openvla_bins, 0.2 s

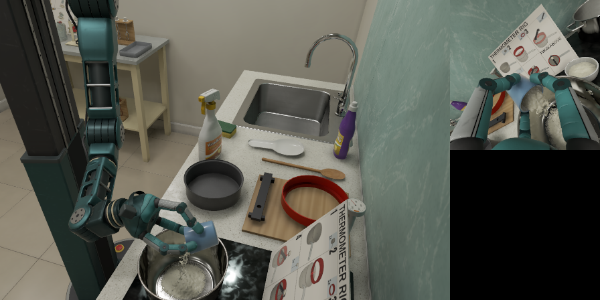R -65 178 671, 93 35 -12, -30 91 29, 45, tips 0 -18 153, 16 9 153, -48 28 154. Base. Camera 1641, 4 -81 -58

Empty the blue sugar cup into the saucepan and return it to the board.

123 128 127 139 145 114 51 128 128 128 128 128 128 128 128 128 128 128 128
